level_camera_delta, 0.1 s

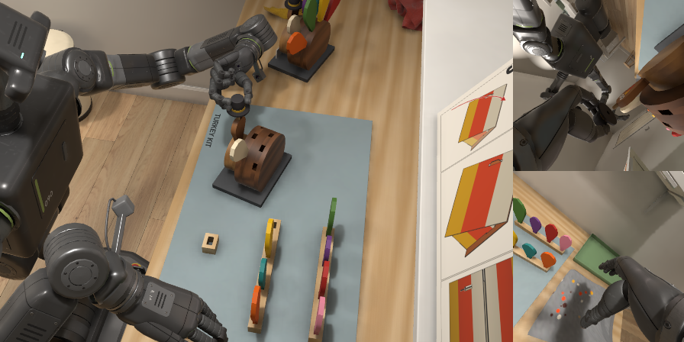R -110 781 326, 0 100 0, 98 0 -19, 96, tips 15 -12 123, 21 106 124, 4 106 125, -13 107 122, -28 104 102. L -42 845 864, 26 -8 -96, 96 -11 26, 25, tips 18 -25 125, 22 -66 125, 5 -64 125, -10 -40 66, -21 -39 59. Base. Camera 1073, 0 78 62, 100 0 0

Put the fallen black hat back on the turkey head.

R500500500 L500505500501500500485t500492499i500504499m500504498r500500500l500500500 B500500500
